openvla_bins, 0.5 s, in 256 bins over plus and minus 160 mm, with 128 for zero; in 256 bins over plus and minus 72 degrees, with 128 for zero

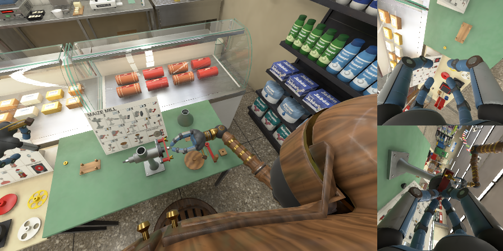R -79 114 785, -94 28 -19, -12 -81 -57, 18, tips 0 -19 178, 19 0 179, 1 18 179, -19 0 179. L -666 82 569, -32 29 90, 94 22 26, 56, tips 0 38 179, 38 0 179, 0 -38 179, -38 0 179. Base. Camera 900, 0 -57 -82

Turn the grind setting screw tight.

113 133 125 107 134 124 22 128 128 128 128 128 128 128 128 128 128 128 128 128 128 128 128 128 128 73 128 128 128 128 128 128 128 128 128 128 128 128 128 128 128
